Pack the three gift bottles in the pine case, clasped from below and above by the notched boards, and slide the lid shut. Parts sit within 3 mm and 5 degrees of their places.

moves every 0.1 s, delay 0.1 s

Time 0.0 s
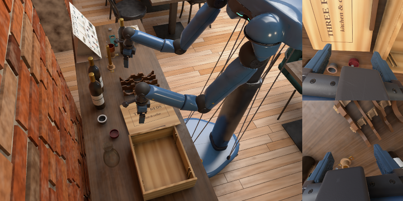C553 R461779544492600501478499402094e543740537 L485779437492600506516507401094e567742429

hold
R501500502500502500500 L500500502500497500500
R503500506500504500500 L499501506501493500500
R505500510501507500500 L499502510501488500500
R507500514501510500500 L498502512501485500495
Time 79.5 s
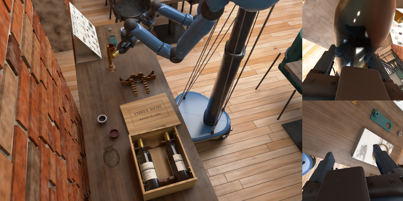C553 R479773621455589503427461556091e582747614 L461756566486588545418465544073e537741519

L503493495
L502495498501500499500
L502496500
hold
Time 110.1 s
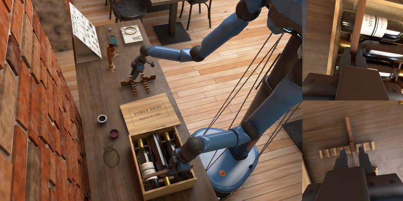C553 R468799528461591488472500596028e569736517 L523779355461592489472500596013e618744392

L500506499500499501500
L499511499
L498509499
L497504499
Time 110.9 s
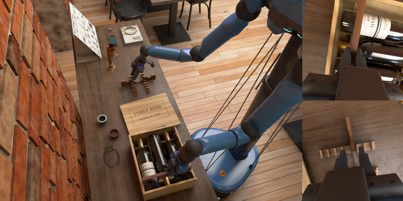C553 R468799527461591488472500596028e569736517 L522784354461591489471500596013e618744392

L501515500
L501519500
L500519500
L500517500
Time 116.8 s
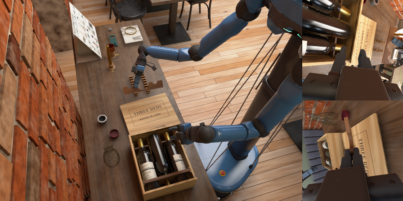C553 R476777485479556420482578559007e566734517 L526764402443569545479435573030e632748399

R509486472482500495500 L505483532514501504500
R509487473482500495500 L505483532514501504500
R509487473482500496500 L506482532514501504500
R509486473482500496500 L505482532514501504500
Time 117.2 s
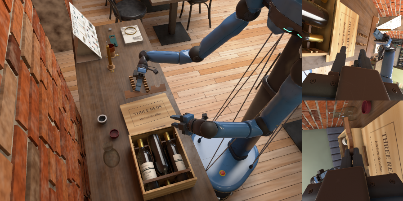C553 R480772473483534407489593536007e567735515 L528757416439554558484420558030e637748401

R509485474482500495500 L505482533514500503500
R509485475482500495500 L504482532514500503500
R510485474482500495500 L502485530512501503500
R510484475482500495500 L499489526510501503500
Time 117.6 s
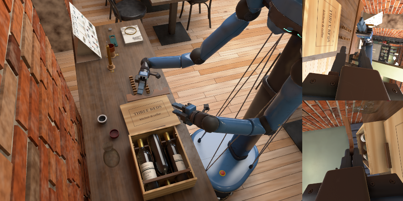C553 R484765461485509402496599509007e569736512 L530749431437538568488409540030e642749403

R510483475482499495500 L495495520506500502500
R511483475483499495500 L493500515503500501500
R512483477484500495500
R511482479485500496500 L499500502
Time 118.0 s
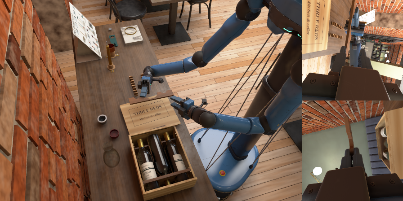C553 R489758450485484402505598483007e571738508 L528747439437531571491406533030e642749403

R511484483487499497500
R509488488490499497500
R505493494
hold
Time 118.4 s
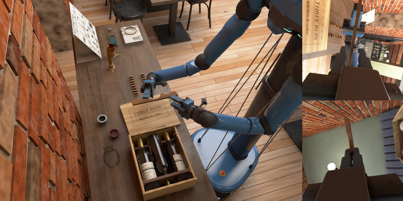C553 R493752443485469406510594467007e575740504 L528747439437531571491406533030e642749403

hold
hold
hold
L496501506
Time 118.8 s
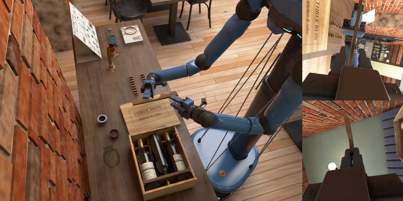C553 R493752443485468406510594467007e576740504 L528747439437531571491406533030e642749403

L492503512500501499500
L489504516
L488505516
L489506514
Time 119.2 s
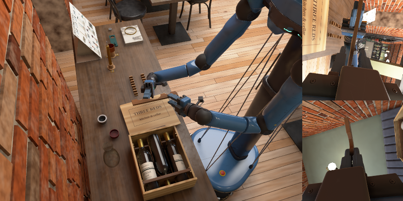C553 R493752443485469406510594467007e576740504 L524749444438532572490406533030e639749403

L492505510
L496501505
L499500502
hold
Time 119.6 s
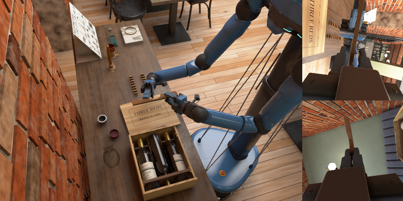C553 R493752443485469406510594467007e576740504 L520751448438532572490406533030e635748404

L500500500500500500469
hold
hold
hold
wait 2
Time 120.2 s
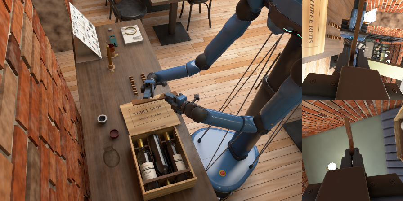C553 R493752443485469406510594467007e576740504 L520751448438532572490406533014e635748404

hold
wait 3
R500500500499500500518
hold
R500499500500500500500
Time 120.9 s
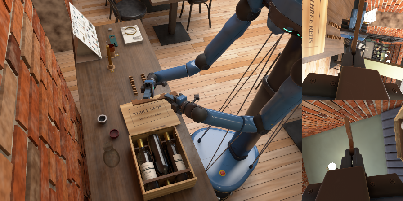C553 R493752443485468406510594466007e575740504 L520751448438532571490406533007e635748404

hold
hold
hold
R501502505 L504497495
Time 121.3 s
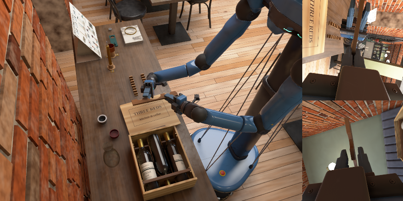C553 R493752443485468406510594466025e575740504 L520751448438532572490406533007e635748404

R502505514 L511494487
R504509522502500501500 L514495479496499499500
R505514527506499501500 L512500472490499498500
R502516523511498501500 L508506472486500497500
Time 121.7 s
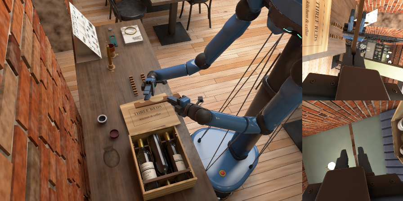C553 R494755450485470406509595469025e576740506 L525749441437536570489408537007e639749403

R498516513515497501500 L502510476483500496500
R496515506517497502500 L497512480482499495500
R495515504517498502500 L496513483481500495500
R495514504517498501500 L497513485481500495500
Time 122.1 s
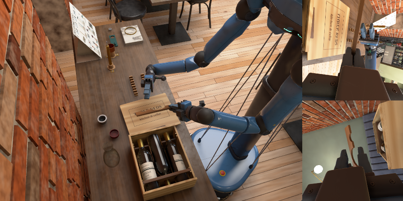C553 R493762456489492401507599491025e574739509 L526754431440556558483421559007e637748403

R496513503517497501500 L498513485482500495500
R496513503517497502500 L497511484482500495500
R496514504517498502500 L497511484482500495500
R496514504517498501500 L497511485482500495500
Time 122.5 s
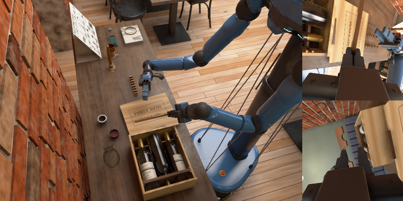C553 R491768457493517402505598517025e573738510 L524759424446574540478442578007e630748403

R496513503517498501500 L497511485482500495500
R496512504517497502500 L497510484482500495500
R496513505517497502500 L498511484482500495500
R496513505517498502500 L498511484482500495500
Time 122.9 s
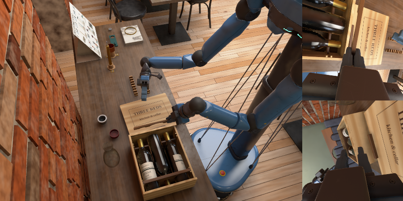C553 R489774459496541409501591541025e571738509 L523765417452586518474467591007e625747404

R496512505517498501500 L499511484482499494500
R496512505517498501500 L499513486484499495500
R496512505517498502500 L498519488486500496500
R497511506516498502500 L499522491490500497500
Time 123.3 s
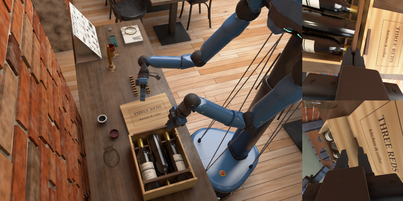C553 R487780462497563423497577563025e569736507 L522771411460591495471493596007e621745406

R497509506515498501500 L499520496495500499500
R498507505513499501500 L500515499
R499505503510499501500 L501507500
R500504502506499501500
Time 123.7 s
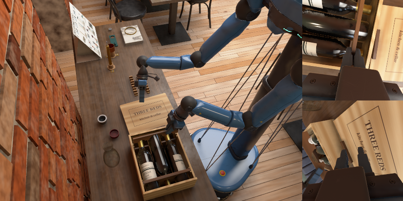C553 R486784464497578437494562578025e568736505 L522778409462592488472500596007e621746406

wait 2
R500500500
hold
L500503500
L500509500
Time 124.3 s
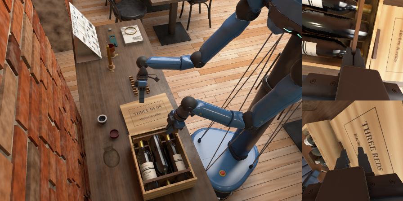C553 R486785464497580440493560580025e567736504 L522779409462592489472500596007e621746406

L499511500
L498507499
L497503499
L497503499
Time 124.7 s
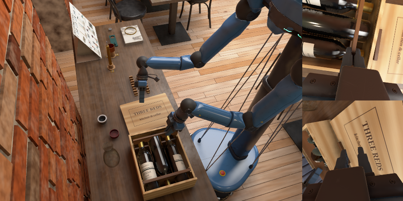C553 R486785464497580440493560580025e567736504 L522782409462592489472500596007e622746406

L498505500
L500508500
L501513500
L501517500
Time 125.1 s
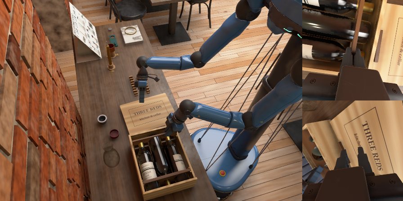C553 R486785464497580440493560580025e567736504 L521785409461592489472500596007e621746406

L500519500
L500518500
L500516500
L501513500
